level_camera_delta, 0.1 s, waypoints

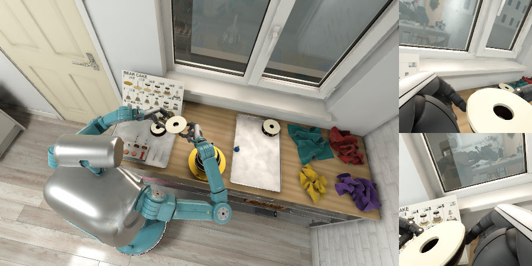R -17 966 561, -75 55 36, 44 1 90, 32, tips 15 14 125, 15 80 125, 6 44 74. L -109 965 605, 75 55 -36, -43 0 -90, 33, tips 15 -14 124, 15 -79 125, 6 -44 74. Base. Camera 1263, 6 87 49, 100 -7 0

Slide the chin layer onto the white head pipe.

R602475446500502500498t501501500i500500500m500500500 L606476452500502499499t500499500i500501500m500500499 B500500500
